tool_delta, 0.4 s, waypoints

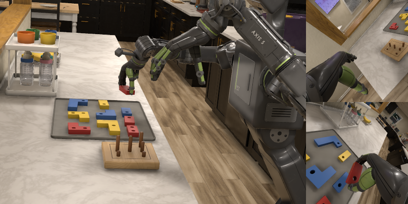R -60 526 2002, -1 100 1, -44 -2 90, 73, tips 15 3 125, 24 91 125, 6 91 125, -10 41 57, -22 41 52. L 90 291 1258, 0 100 0, 99 0 -14, 96, tips 15 12 123, 21 -106 124, 4 -106 125, -13 -107 122, -28 -104 102. Base. Camera 1555, 2 28 96, 100 -9 0

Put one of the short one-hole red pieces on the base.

R540387498501500448485t500522499i499489500m500488499r499502499l500500500 L500500500 B500500500
